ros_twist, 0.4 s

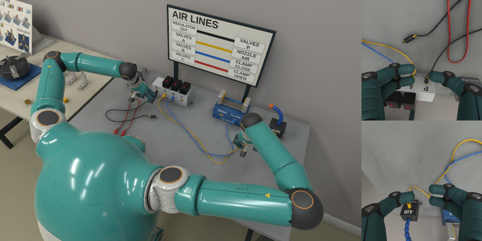R 412 -396 121, 31 -12 -94, 4 99 -11, 23, tips 0 -20 129, 12 19 131, -12 20 131. L 478 142 98, 34 -8 -94, 1 100 -8, 23, tips 0 21 129, 12 -19 130, -12 -19 130. Base. Camera -214 -376 943, 58 28 -76, 45 -89 2

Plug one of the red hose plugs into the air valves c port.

right_twist: {linear: {x: 0.000, y: 0.000, z: 0.000}, angular: {x: 0.00, y: 0.00, z: 0.00}}
right_gripper: {position: 0.023}
right_thumb: {thumb_x: 0.000, thumb_y: 0.000, thumb_z: 0.000}
right_index: {index_x: 0.000, index_y: 0.000, index_z: 0.000}
right_middle: {middle_x: 0.000, middle_y: 0.000, middle_z: 0.000}
left_twist: {linear: {x: -0.052, y: 0.007, z: -0.001}, angular: {x: 0.06, y: -0.01, z: -0.15}}
left_gripper: {position: 0.023}
left_thumb: {thumb_x: 0.000, thumb_y: 0.000, thumb_z: 0.000}
left_index: {index_x: 0.000, index_y: 0.000, index_z: 0.000}
left_middle: {middle_x: 0.000, middle_y: 0.000, middle_z: 0.000}
cmd_vel: {linear: {x: 0.000, y: 0.000}, angular: {z: 0.000}}
